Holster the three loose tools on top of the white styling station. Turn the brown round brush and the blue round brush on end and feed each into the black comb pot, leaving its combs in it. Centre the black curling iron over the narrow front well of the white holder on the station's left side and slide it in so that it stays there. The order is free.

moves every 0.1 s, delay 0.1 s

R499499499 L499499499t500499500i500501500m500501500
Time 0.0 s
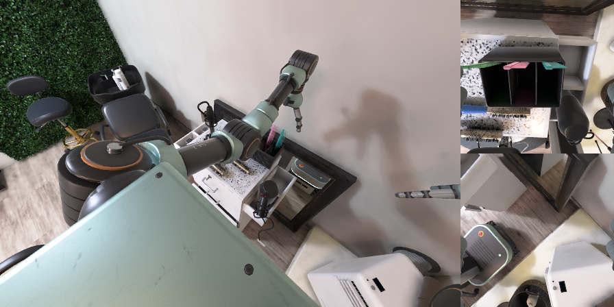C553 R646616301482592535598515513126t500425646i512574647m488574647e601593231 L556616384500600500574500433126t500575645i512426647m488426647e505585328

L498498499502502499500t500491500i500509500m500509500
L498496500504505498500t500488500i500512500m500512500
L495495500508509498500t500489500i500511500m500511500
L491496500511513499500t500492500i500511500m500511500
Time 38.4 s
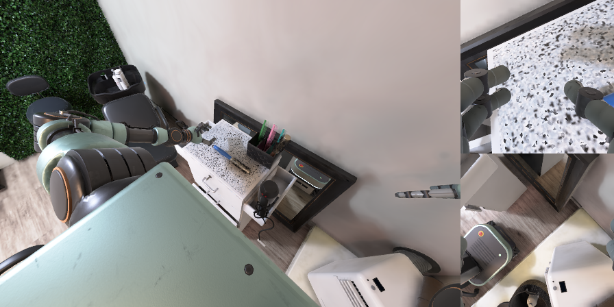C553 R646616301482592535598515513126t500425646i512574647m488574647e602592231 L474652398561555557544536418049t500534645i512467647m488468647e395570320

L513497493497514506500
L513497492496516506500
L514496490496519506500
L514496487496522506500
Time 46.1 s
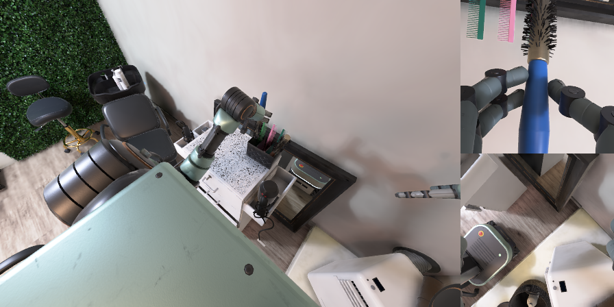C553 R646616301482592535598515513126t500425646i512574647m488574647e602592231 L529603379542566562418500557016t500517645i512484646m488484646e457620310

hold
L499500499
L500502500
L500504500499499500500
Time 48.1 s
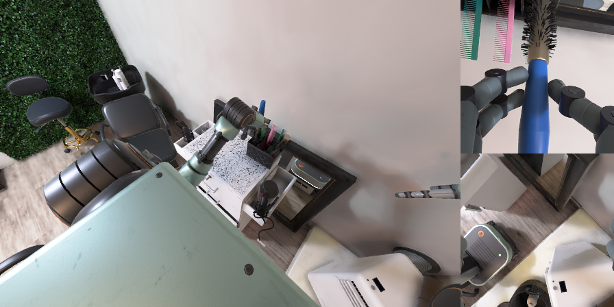C553 R646616301482592535598515513126t500425646i512574647m488574647e602592231 L529614380542567561417501556016t500517645i512484646m488484646e454622305

L500504499
L499503499
hold
hold
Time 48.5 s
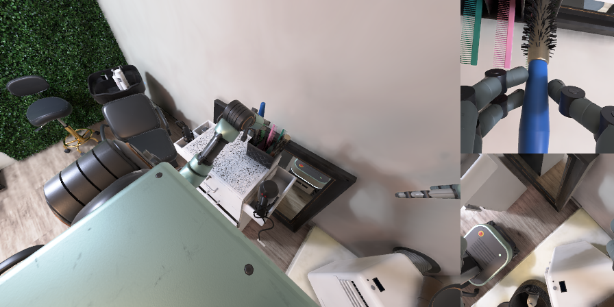C553 R646616301482592535598515513126t500425646i512574647m488574647e602592231 L529615380542567561417501556016t500517645i512484646m488484646e454623304

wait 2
L499502499
L499506499
L499511499
L499515499500499499500
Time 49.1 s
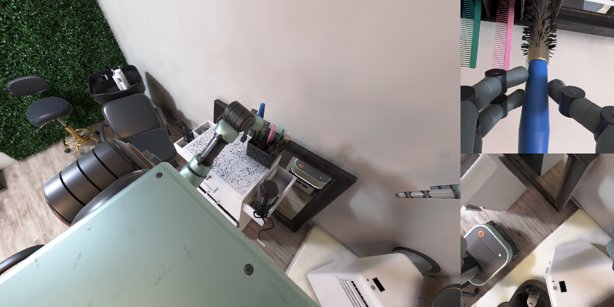C553 R646616301482592535598515513126t500425646i512574647m488574647e602592231 L529617380542567561417501556016t500517645i512484646m488484646e453623302

L499519499
L499521499500500500500
L499521499
L499518499
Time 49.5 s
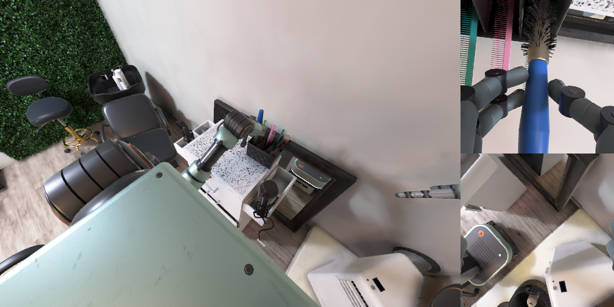C553 R646616301482592535598515513126t500425646i512574647m488574647e602592231 L529626380542567561417501555016t500517645i512484646m488484646e451625298

L499515499
L499511499
L499507499
L499506499
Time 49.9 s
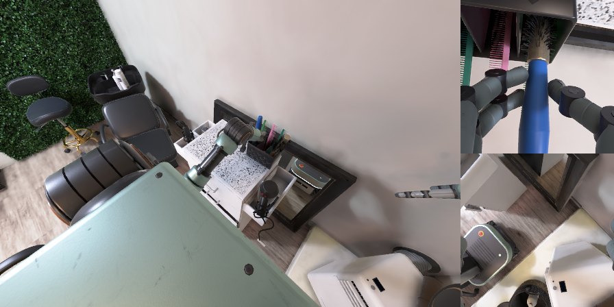C553 R646616301482592535598515513126t500425646i512574647m488574647e602592231 L529632380542567561417501555016t500517645i512484646m488484646e450625295

hold
hold
hold
hold
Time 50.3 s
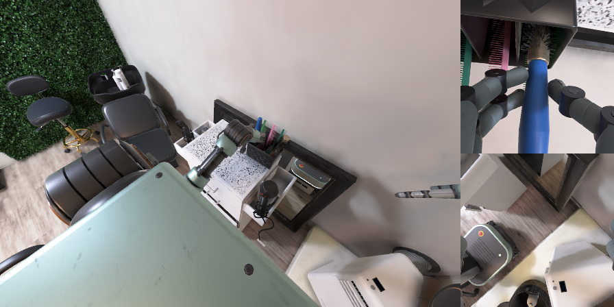C553 R646616301482592535598515513126t500425646i512574647m488574647e602592232 L529634381542567561417501555016t500517645i512484646m488484646e450626295

Lt500481492i500517493m500515494
Lt500493498i500507498m500506498
Lt500501500i500499500m500499500
Lt500502500i500498500m500498500
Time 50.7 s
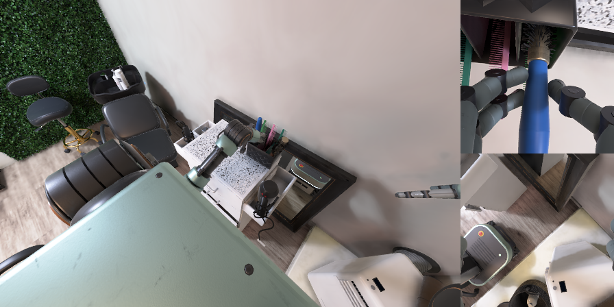C553 R646616301482592535598515513126t500425646i512574647m488574647e602592232 L529634381542567561417501555017t500518645i512484647m488484646e450626295

Lt500502500i500497500m500497500
Lt500503500i500496500m500496500
Lt500512500i500488500m500489500
Lt500513500i500486500m500487500
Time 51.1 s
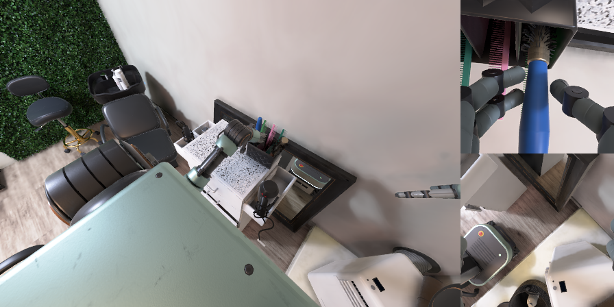C553 R646616301482592535598515513126t500425646i512574647m488574647e602592231 L529634381542567561417501555025t500522645i512479647m488480646e450626295

hold
Li500495500m500494500
hold
hold
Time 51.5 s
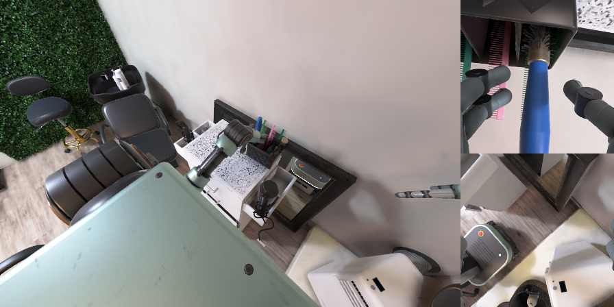C553 R646616301482592535598515513126t500425646i512574647m488574647e602592232 L529634381542567561417501555049t500534645i512467647m488468646e450626295

hold
hold
hold
hold
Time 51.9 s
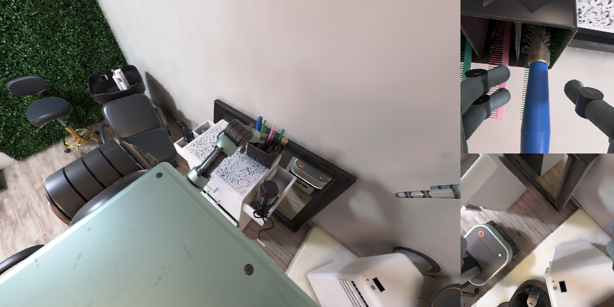C553 R646616301482592535598515513126t500425646i512574647m488574647e602592231 L529634380542567561417501555049t500534645i512468647m488467646e450626295

hold
L497494494
L495488489
L492480484500498500500
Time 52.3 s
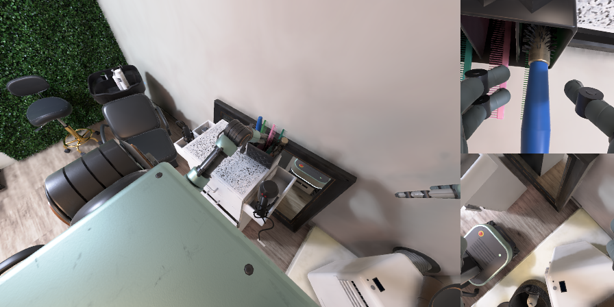C553 R646616301482592535598515513126t500425646i512574647m488574647e602592231 L528632379542567561417501555049t500534645i512468647m488467646e450626294

L490473482
L491464482500497501500
L493458486501496501500
L498453495501495500500
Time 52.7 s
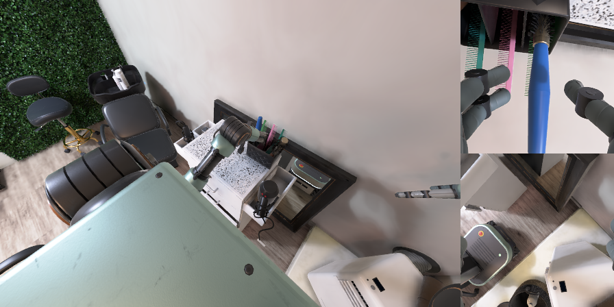C553 R646616301482592535598515513126t500425646i512574647m488574647e602592232 L525619372539567563415501552049t500534645i512468647m488467646e454626294

L503454506501494499500
L510459518501495499500
L514463526502496499500
L517469531502497498500
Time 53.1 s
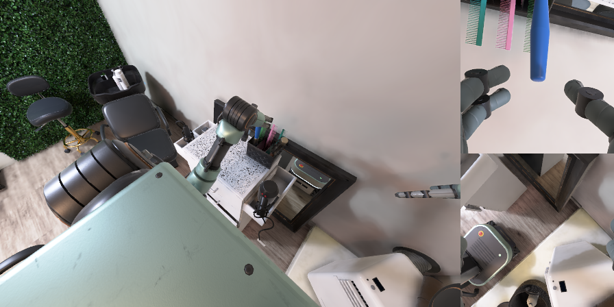C553 R646616301482592535598515513126t500425646i512574647m488574647e602592232 L528601377535565567411501546049t500534645i512468647m488467646e469622305

L518473532502497497500
L516479530502498497500
L514484525502499498500
L510489519502499498500
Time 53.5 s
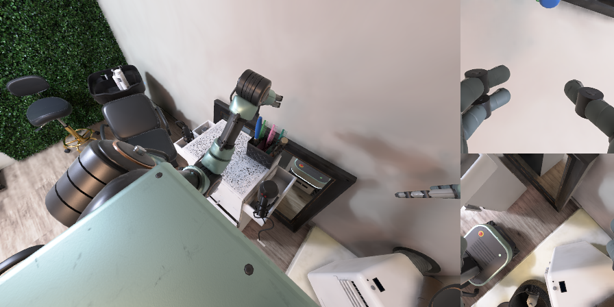C553 R646616301482592535598515513126t500425646i512574647m488574647e602593231 L535590390535563570409503542049t500534645i512468647m488467646e478614316

L506493512
L503496506
hold
hold
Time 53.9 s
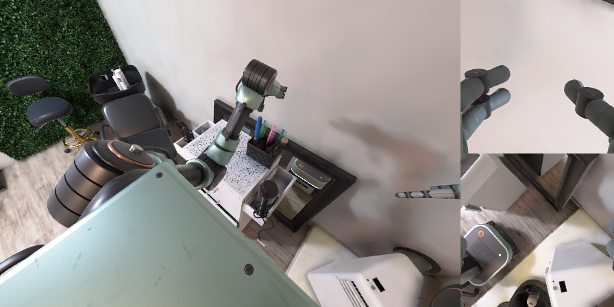C553 R646616301482592535598515513126t500425646i512574647m488574647e602593231 L538588395535561571409503542049t500534645i512468647m488467646e480612318

hold
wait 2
L498500499
hold
hold
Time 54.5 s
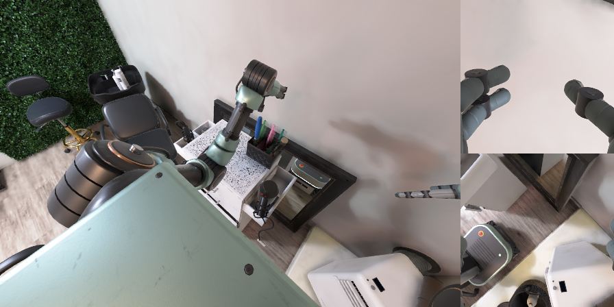C553 R646616301482592535598515513126t500425646i512574647m488574647e602592231 L538588395535561571409503542049t500534645i512468647m488467646e479612318

hold
hold
hold
hold
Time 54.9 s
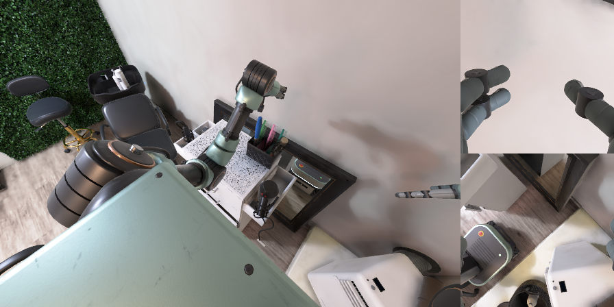C553 R646616301482592535598515513126t500425646i512574647m488574647e602592231 L538588395535561571409503542049t500534645i512468647m488467646e479612318

hold
hold
hold
hold
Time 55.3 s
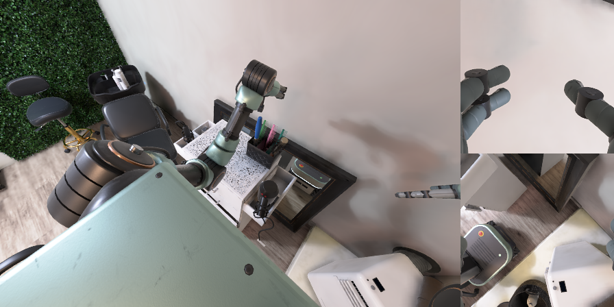C553 R646616301482592535598515513126t500425646i512574647m488574647e602592231 L538588395535561571409503542049t500534645i512468647m488467646e479612318

done
